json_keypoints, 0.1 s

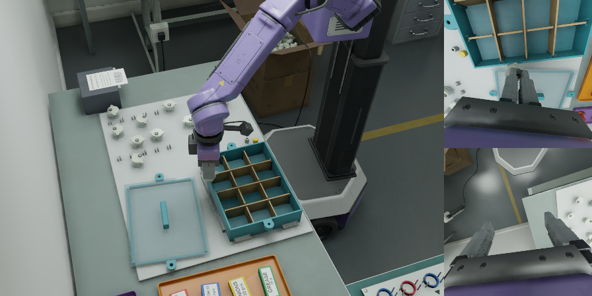R 330 -75 274, 0 0 -100, 0 100 0, 94. L 508 515 112, 0 0 -100, 19 98 0, 9. Base. Camera 646 1285 1036, -15 -67 -73, -98 20 1
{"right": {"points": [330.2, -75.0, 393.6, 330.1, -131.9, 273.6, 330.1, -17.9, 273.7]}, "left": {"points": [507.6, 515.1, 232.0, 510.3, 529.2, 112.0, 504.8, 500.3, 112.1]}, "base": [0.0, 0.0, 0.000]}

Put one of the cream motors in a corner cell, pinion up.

{"right": {"points": [330.1, -75.2, 393.6, 330.0, -132.2, 273.6, 330.1, -18.2, 273.6]}, "left": {"points": [496.6, 540.0, 231.8, 500.6, 548.7, 111.8, 492.3, 530.6, 111.8]}}
